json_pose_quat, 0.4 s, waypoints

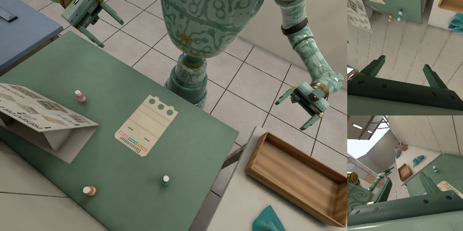R 439 -103 403, 10 98 -20, 89 -18 -43, 74. L 247 480 253, 94 -32 -7, 32 94 -9, 102. Base. Camera 718 261 761, -41 -18 -89, -55 83 8
{"right": {"position": [0.439, -0.103, 0.403], "rotation": [0.520, -0.676, -0.376, -0.364], "gripper": 0.074}, "left": {"position": [0.247, 0.480, 0.253], "rotation": [0.665, 0.089, 0.728, -0.141], "gripper": 0.102}, "base": [0.000, 0.000, 0.000]}

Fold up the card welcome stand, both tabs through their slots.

{"right": {"position": [0.515, -0.133, 0.360], "rotation": [0.586, -0.674, -0.380, -0.240], "gripper": 0.040}, "left": {"position": [0.268, 0.458, 0.254], "rotation": [0.694, -0.020, 0.681, -0.235], "gripper": 0.095}}
